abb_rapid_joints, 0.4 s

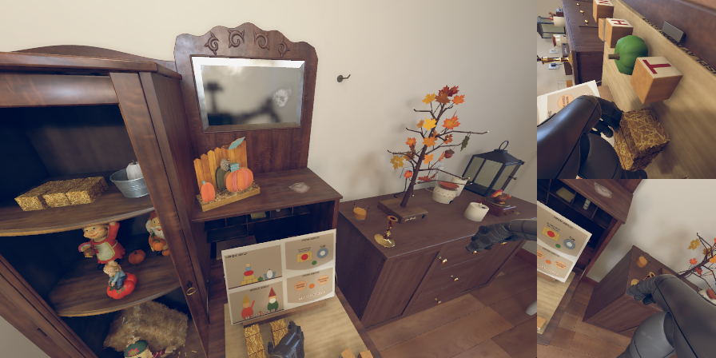R joints 62 105 -33 125 101 -75 20, 312 -398 487, 0 0 -100, 99 14 0, 96, tips 15 -12 123, 21 106 124, 4 106 125, -13 107 122, -28 104 102. L joints 11 15 -65 101 -24 -57 -7, 365 -18 47, 63 33 -70, -39 92 9, 59, tips 15 -10 125, 21 -84 126, 4 -84 126, -12 -84 122, -27 -86 109. Torso joints 378. Base. Camera 81 4 768, 89 6 -44, 7 -100 0
T_ROB_R: MoveAbsJ [62.4,104.6,-33.5,125.3,101.2,-74.6,19.9], vmax, fine, tool0;
T_ROB_R: g_MoveTo 96.0;
T_ROB_R: Set_thumb [14.9,-12.1,123.1];
T_ROB_R: Set_index [21.1,105.7,124.2];
T_ROB_R: Set_middle [4.0,106.3,125.3];
T_ROB_R: Set_ring [-12.5,106.7,121.6];
T_ROB_R: Set_little [-28.1,104.4,102.2];
T_ROB_L: MoveAbsJ [11.2,15.1,-64.8,101.0,-24.3,-56.7,-7.5], vmax, fine, tool0;
T_ROB_L: g_MoveTo 59.3;
T_ROB_L: Set_thumb [15.0,-9.8,124.6];
T_ROB_L: Set_index [20.9,-83.8,125.5];
T_ROB_L: Set_middle [3.9,-84.3,125.6];
T_ROB_L: Set_ring [-12.5,-84.3,122.0];
T_ROB_L: Set_little [-27.1,-85.9,109.4];
Set_torso [378.0];
Set_base [0.0,0.0,0.0];

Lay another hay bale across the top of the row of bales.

T_ROB_L: MoveAbsJ [11.0,15.0,-64.8,100.5,-24.7,-56.3,-7.2], vmax, fine, tool0;
T_ROB_L: g_MoveTo 51.8;
T_ROB_L: Set_thumb [15.0,-14.8,124.6];
T_ROB_L: Set_index [20.9,-78.3,125.5];
T_ROB_L: Set_middle [3.9,-78.3,125.6];
T_ROB_L: Set_ring [-12.5,-78.8,122.0];
T_ROB_L: Set_little [-27.1,-80.9,109.4];
